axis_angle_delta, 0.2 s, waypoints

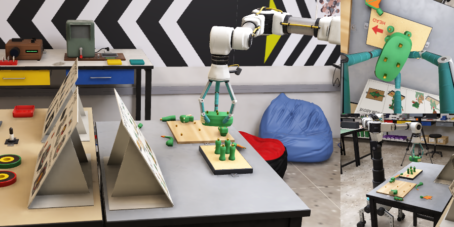R 549 -257 170, 0 0 -100, 32 95 0, 61, tips 0 -45 199, 28 15 198, -28 18 198. Base. Camera 1180 1347 709, -26 -92 -29, -96 27 3

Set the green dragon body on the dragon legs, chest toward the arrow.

position: 0.1 0.0 0.0; rotation: -0.72 0.70 -0.03 0.2; gripper: 4.6; thumb: 0.0 2.7 -0.4; index: -0.3 -1.5 -0.3; middle: 0.7 -2.1 -0.5
base: -1.9 0.6 -4.0
